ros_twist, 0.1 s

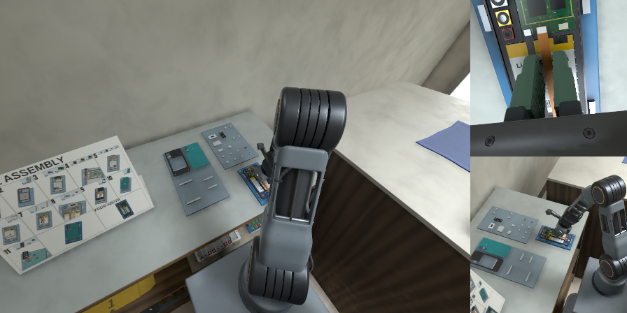R 385 -206 40, 37 0 -93, 0 -100 0, 12. Base. Head -29 47. Camera 10 128 691, 60 -33 -73, -48 -87 0

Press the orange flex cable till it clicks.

twist: {linear: {x: 0.009, y: -0.008, z: -0.002}, angular: {x: 0.03, y: 0.29, z: 0.01}}
gripper: {position: 0.000}
cmd_vel: {linear: {x: 0.000, y: 0.000}, angular: {z: 0.00}}
head: {pan: 0.00, tilt: 0.00}
